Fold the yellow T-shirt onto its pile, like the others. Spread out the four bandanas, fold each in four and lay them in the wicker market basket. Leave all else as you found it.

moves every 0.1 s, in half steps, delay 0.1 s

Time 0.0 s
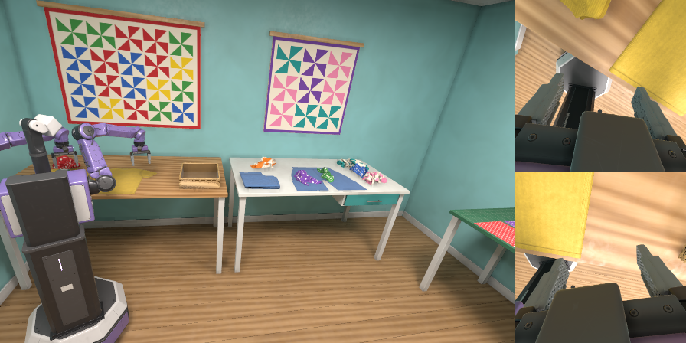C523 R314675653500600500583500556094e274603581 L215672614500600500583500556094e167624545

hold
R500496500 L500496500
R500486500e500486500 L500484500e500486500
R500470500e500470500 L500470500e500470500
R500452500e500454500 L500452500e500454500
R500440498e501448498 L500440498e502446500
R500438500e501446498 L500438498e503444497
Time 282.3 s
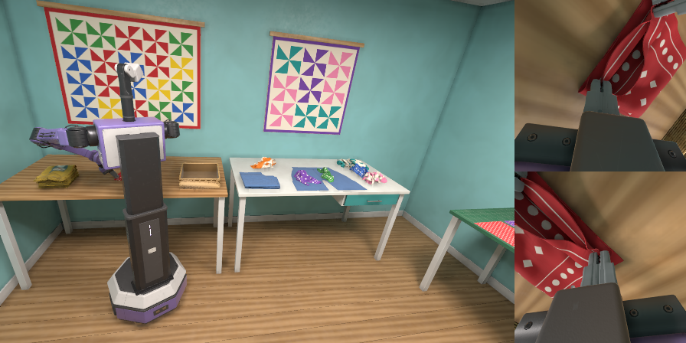C523 R254714705521597489415524547003e315626685 L258714673534586539570449551002e207618591

L500498500
R500496500
L500496500
hold
hold
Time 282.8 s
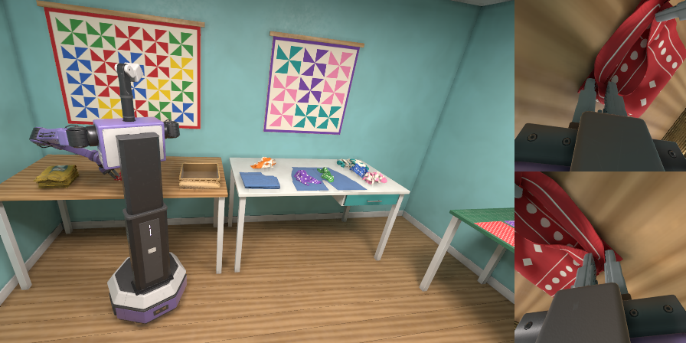C523 R254713705521597489415524547016e315625685 L258713673534586538570449550016e207618591

hold
R494500501502500501503 L495500497
R489498505503500503506 L488498493500500502506
R481496505504500507500 L480496486499498502500
R475492506505500511504 L477492483499498502505
R474488504508498515500 L477486481497500505500
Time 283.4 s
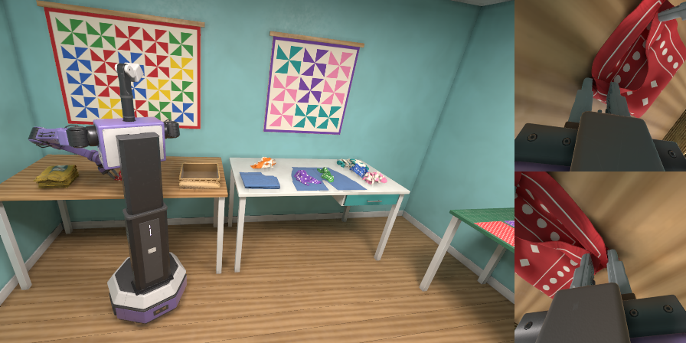C523 R253713706519598490415522547022e314626684 L256713671534586538571450550022e206617590

R480482503508498516503 L477480481495502505503
R485476500508496516500 L481476482494504508500
R489470499508496516500 L485474483494504508500
R493470496508496515500 L490476486
R495476495505498511500 L494478491497502503500
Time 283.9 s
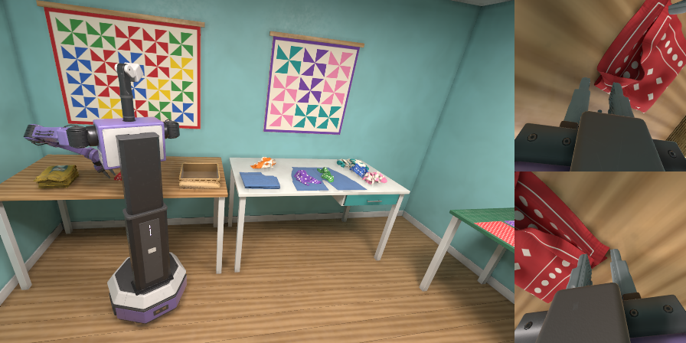C523 R248708706507600497412507546029e320617694 L251708667530589535574455551028e204611586

R499486496 L497488495
hold
hold
R500500502
hold
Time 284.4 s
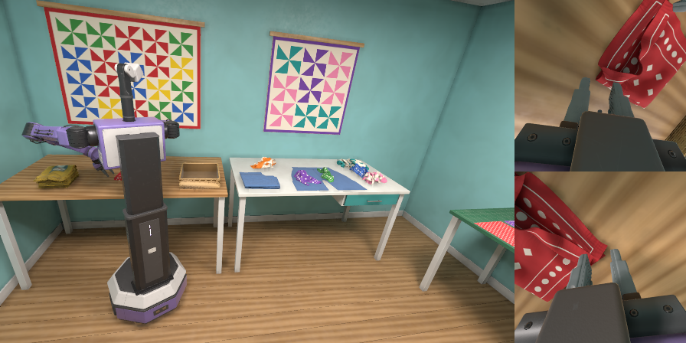C523 R248706706503600499411503546029e321615696 L250706666529590534574457551028e204610585

R502500500500498500503 L502500500500500502503
R508498500500496500500 L511496501497502505500
R519494503500492500500 L522494505494506508500
R534490506500486502500 L537490509490510511500
R549490506500480502505 L551488514487512514505
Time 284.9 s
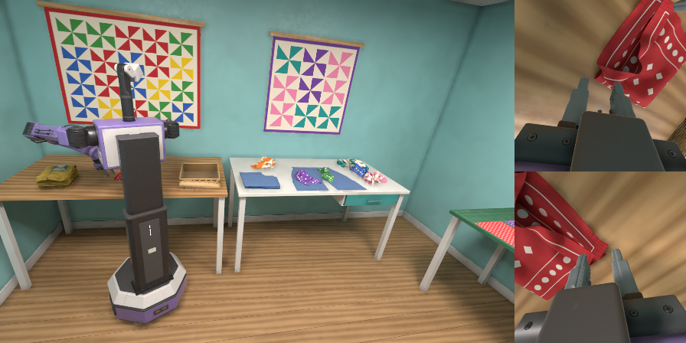C523 R249705706503600499410503544032e322614697 L252706666528591532576459551031e205609587

R562490507501474504500 L564488515482516519500
R569492505500472502503 L572490517481518521503
R574494506499470502500 L575492518479518522500
R576496507499468502500 L577496518479518522500
R577500509499470504500 L576500516481518523500
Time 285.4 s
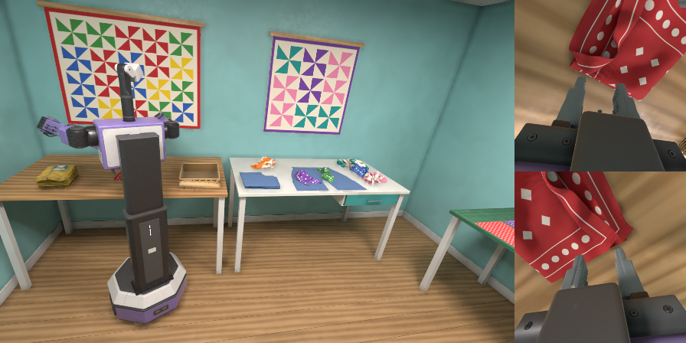C523 R264704707501600500403501524040e337606708 L267704670517597516587478544039e215603610

R577504509502472508500 L576504516484520525500
R578512507500474508500 L574510516486520524500
R576518507501476510500 L572516517487520524500
R568522508500480508500 L564520515488518519500
R557520506500482508500 L553520513492514517500
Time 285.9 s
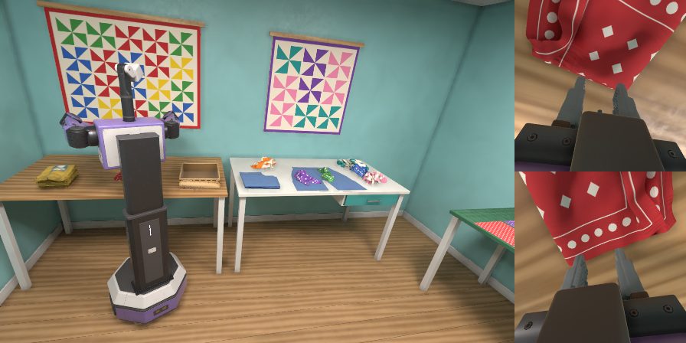C523 R279705709496600500400496505040e351603714 L282705673501600503594498534039e230602625

R544518503499486504500 L539518509493510512500
R532512502501490504500 L528514505496508509500
R517508502 L515508502
R506504500500498500500
hold
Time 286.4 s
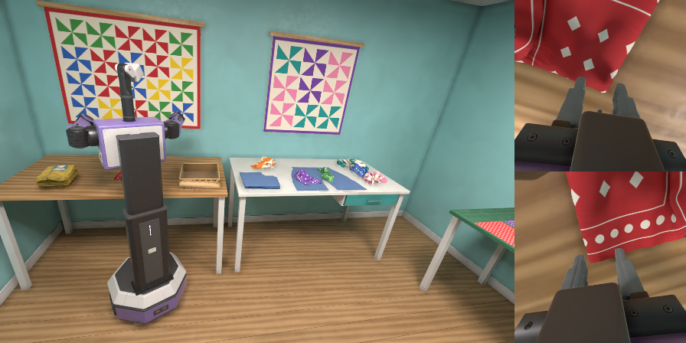C523 R289709710491600500401491495040e360603716 L291709675491600498596509525039e243605633

L498500500500500500500
hold
R500498500
hold
hold
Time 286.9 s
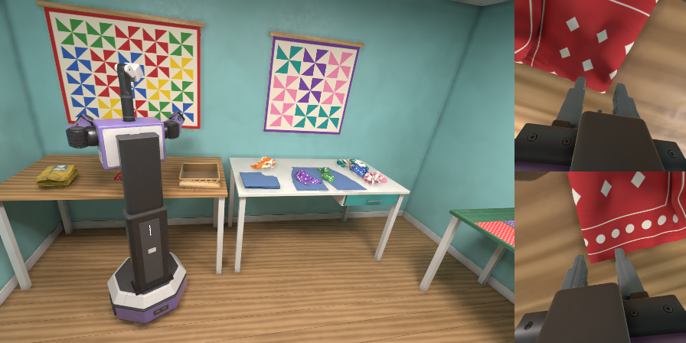C523 R289709710492600499401491495040e360603716 L291709676491600498596509525039e243605633

hold
R500498502
hold
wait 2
R501512496 L501510498
R500522492 L501520498500502500500
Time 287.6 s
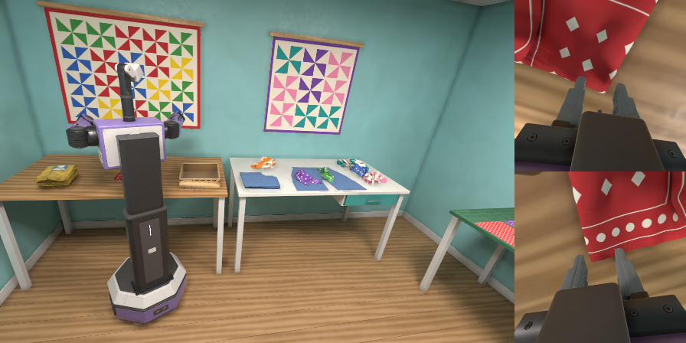C523 R289709711491600499401491495040e360603716 L291709676491600498596509525039e243605633

R501532489 L502530500
R502532491500498502500 L502530501
R502528491e487508499 L502526501
R500520494e491506496 L502520500500502500500
hold
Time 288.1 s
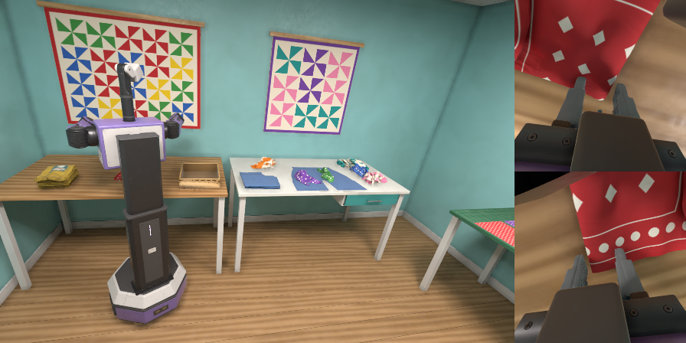C523 R289714709491600499401491494040e359606716 L291714676491600498597509524039e245608634

R500504498 L500504498
hold
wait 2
L500500500
R500502500 L500502500
R500506500 L500504500
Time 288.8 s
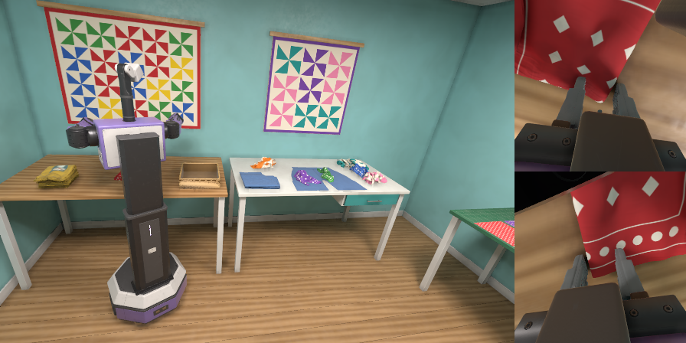C523 R289716708491600499401491494040e358607715 L291716675491600498597509524039e245609634

R500508500 L500506500
R500508500 L500506500
R500506500 L500506500
R500506498 L500506500
R500508498 L498506500
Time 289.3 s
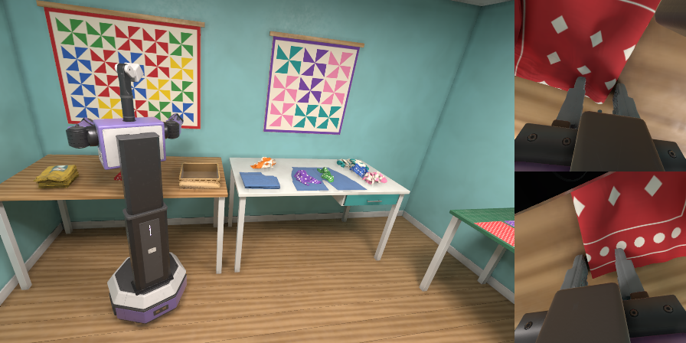C523 R289717708491600499401491494040e357608715 L291717675491600498597509524039e245610634

R498506499500500500496 L498506500500500500496
L496506499
R496506499500500500493 L494506500499500502496
R494506500499500502500 L491504498
R494506500499500502497 L491504498499500504493
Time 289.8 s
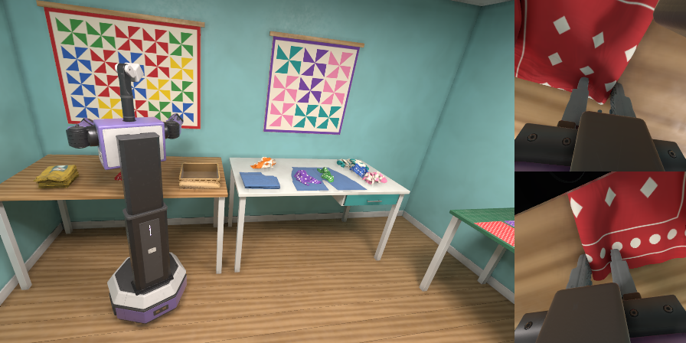C523 R289717708490600500401490494029e357608715 L291717675491600498597509524032e245611634

R494506500499500504500 L489504499499500504500
R494506500500500502496 L491504498497500505497
R494506500499500504500 L489504499498498507500
R494506500499500504495 L489504499498500507494
R494504500499500504500 L487506499498500507500
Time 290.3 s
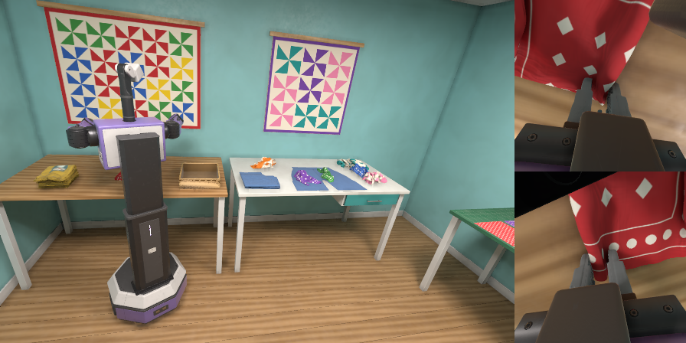C523 R287717708487599500401487494019e358608715 L290717675488599497596512524018e246610635

R494506500499500504495 L491504498497500505496
R494506501 L489504499
R492506502500500502493 L491504496499500502492
R490504501500498500493 L489504497500500502493
R488504501500498500494 L488506495500500500495
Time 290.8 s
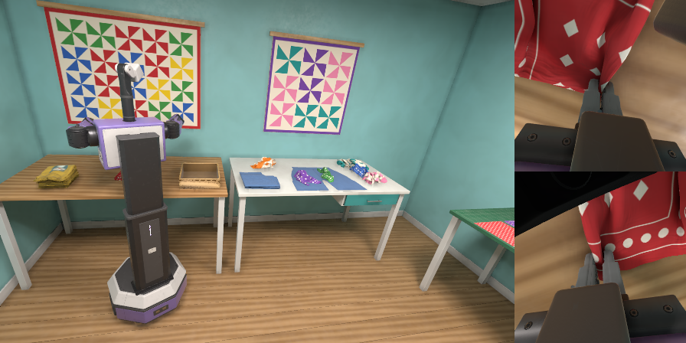C523 R286717708484599500401484494012e358609715 L288717675485599497596515524006e247609635

R490506501500500500494 L488504495
R494506501500500500494
hold
hold
hold
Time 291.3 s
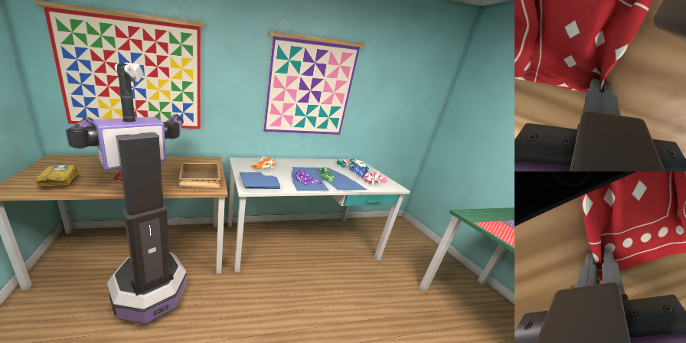C523 R285717708484599499402484493011e357609715 L287717675485599497596515524003e246609634

R499496502500500498500 L497496497
R498484500499500496500 L497484497500500498500
R496468501496500493500 L496468499501500496500
R496452499496500491500 L496452499503500495500
R496434499496500491500 L496436501505498495500
R499422496495500489500 L498424500506498492500
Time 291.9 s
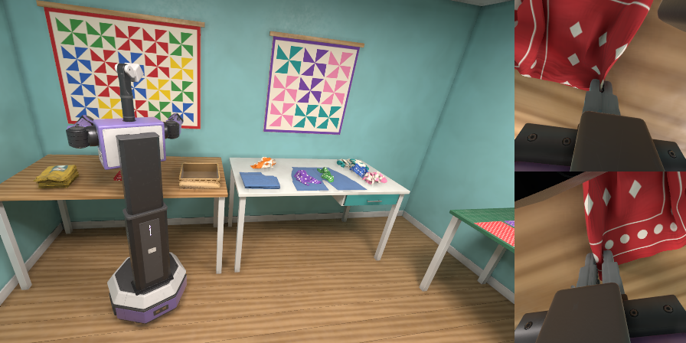C523 R284712708487599497401487494010e357606715 L286712675487599498596513524003e243605633

R500414500495500489500 L500418500506500492500
R500414500495500489500 L500414500506500492500
R498414500496500491500 L500414500504500493500
R500414500496500491500 L500414500504500493500
R502414500496500493500 L502416501505500495500
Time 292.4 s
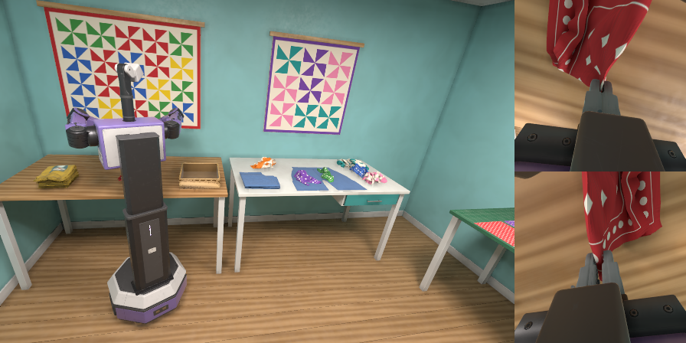C523 R284695708494600494400494494010e359596715 L286694675492600503597507524003e236594628

R504412501497502495500 L504416501
R509414502497504497500 L507416502503502497500
R513414503497506497500 L509416504
R517416504497506497500 L514418505501502498500
R519416503497506497500 L516418504502500500500
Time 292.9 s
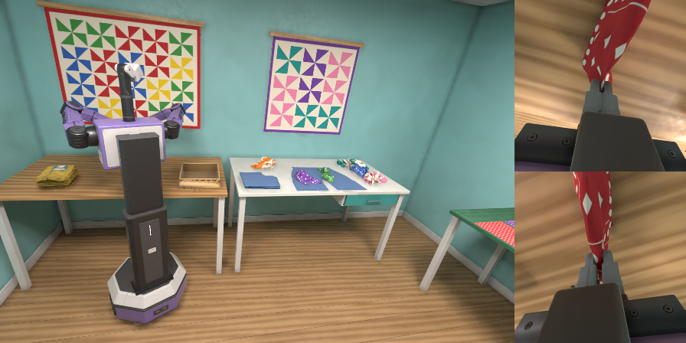C523 R285676708498600492400498496010e363587714 L287676675496600506597503523003e233583623

R524418504499506496500 L518420506504500499500
R528420503499506496500 L520422505504502499500
R528428505 L520430505
R526440504498504499500 L520440505501502498500
R519456503 L516454504
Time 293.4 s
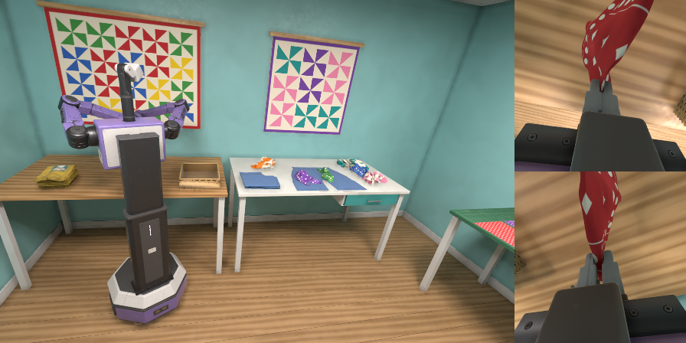C523 R291656709500600491400500501010e373578711 L291657677497600508597501522003e234574619

R513468503498502499500 L511468503
R507482502 L505482503
L502492501
hold
hold
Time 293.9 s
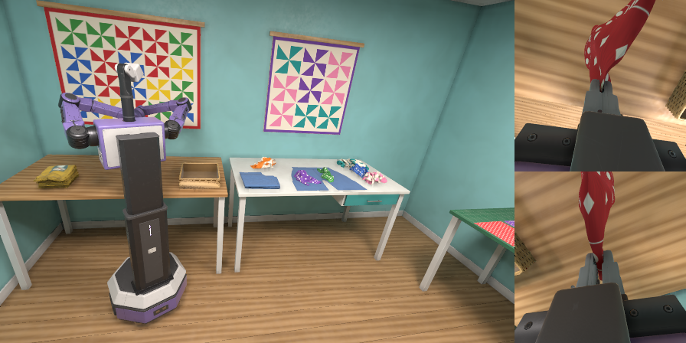C523 R294651709500599489400500502010e375577710 L293651677497600509597501522003e235572619

hold
hold
hold
R500502498
hold
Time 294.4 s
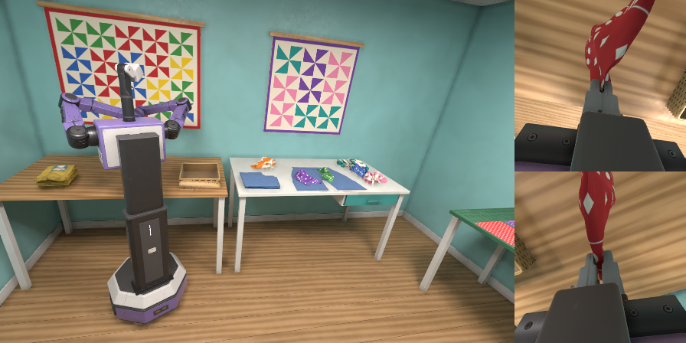C523 R294651709500599489400500502010e375577710 L293651677497600509597501522003e235572619

hold
hold
hold
hold
hold
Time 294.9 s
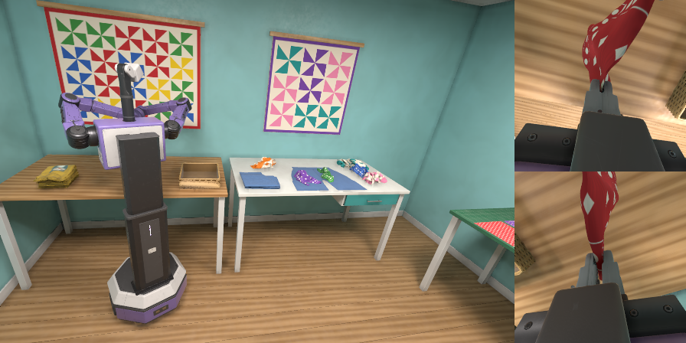C523 R293651709500599489400500502010e375577710 L293651677497600509597501522003e235572619

hold
hold
B500500495
B500500487
B500500477
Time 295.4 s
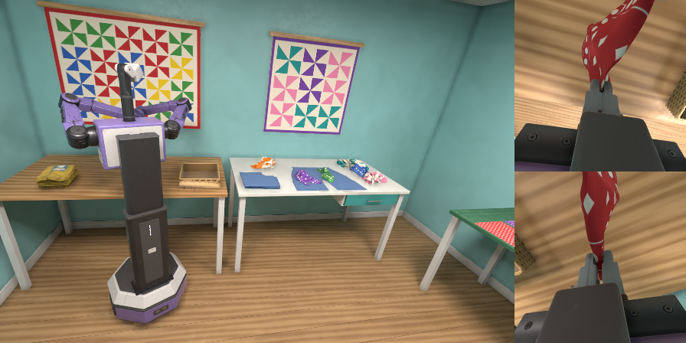C523 R294651709500599489400500502010e375577710 L293651677497600509598501522003e235572619

R502500501 B500500468
R504500501 B500500459
B500500450
B500500442
L502500500 B500500435
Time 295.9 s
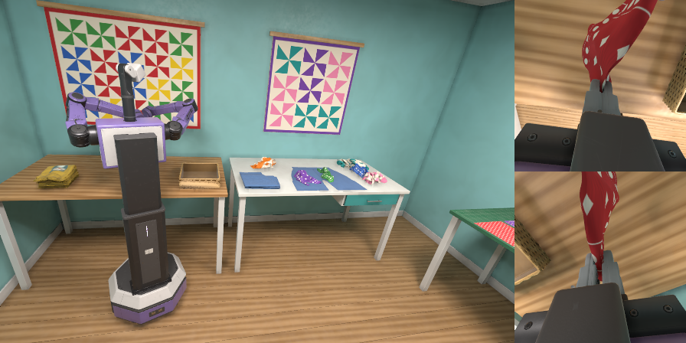C523 R308651713499599489401500514010e389577704 L304651682498600509599501510003e239572631

R502498501500502500500 B500500430
L504498499 B500500425
B500500421
R501500498 B500500417
R501500498 B500500415
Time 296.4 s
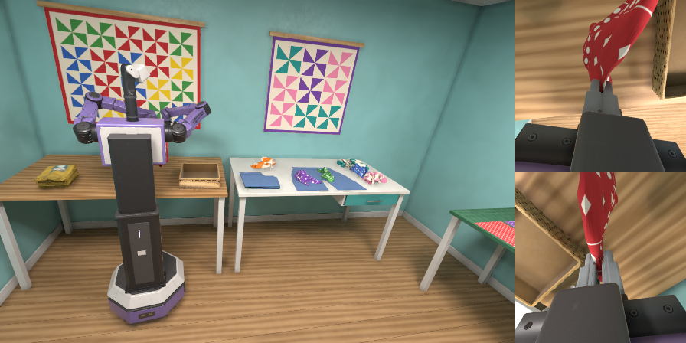C523 R344651716496599490410500543010e422577682 L331651687501600509598501482003e256572658

B500500413
B500500413
B500500415
B500500417
B500500421
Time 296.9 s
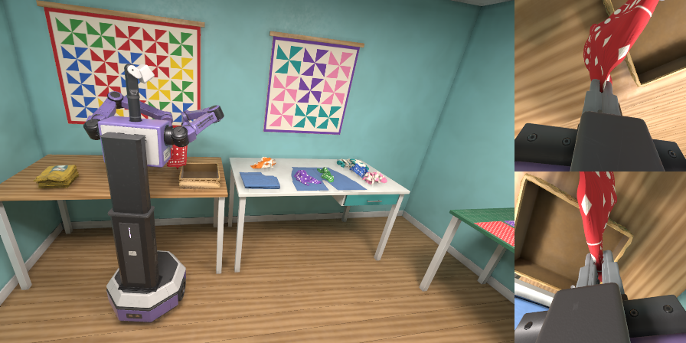C523 R378651708493599492425500566010e441577657 L357651684503600508589501455003e275572676

R498500500500500498495 B500500425
R498500500500500498495 B500500430
B500500436
B500500444
L498500500 B500500452
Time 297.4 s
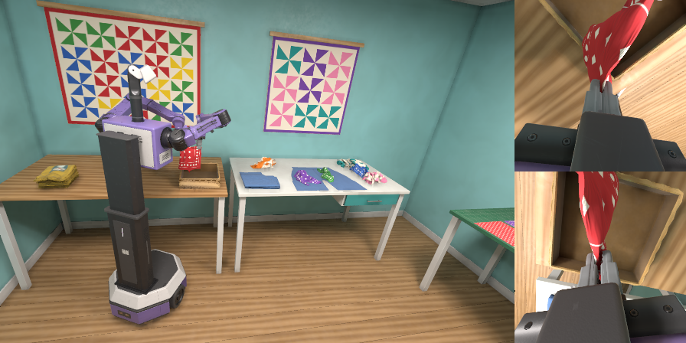C523 R409651691492599494446501584008e455577622 L382651673506600507573501432003e303572689

B500500460
R498498500500498500500 L496500501 B500500468
B500500478
R499498502 B500500488
R497500503 L496500501
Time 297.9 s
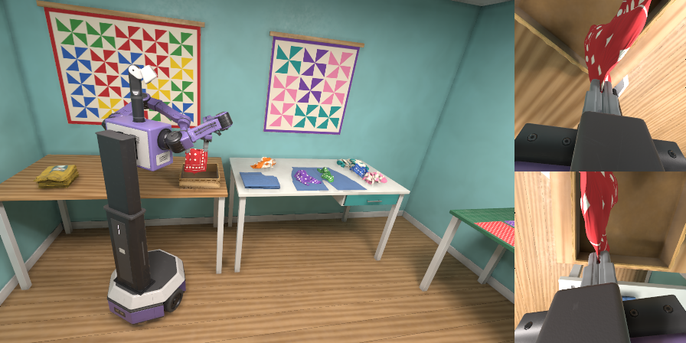C523 R419651682491599495456501590003e458577610 L391651667506600506565501424003e312572692

hold
R499500502
hold
hold
hold
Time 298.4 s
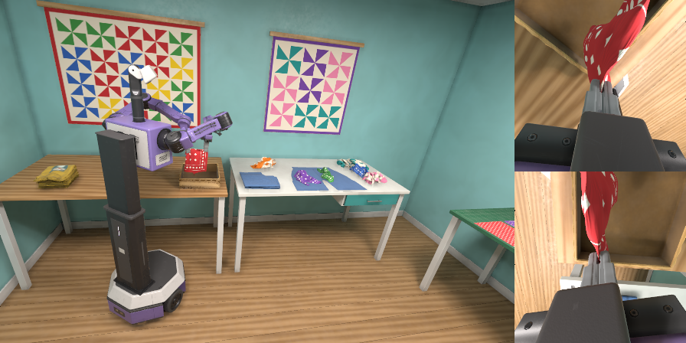C523 R419651682491599494456501590003e458576610 L391651667507600506564501423003e312572692

hold
hold
hold
hold
hold
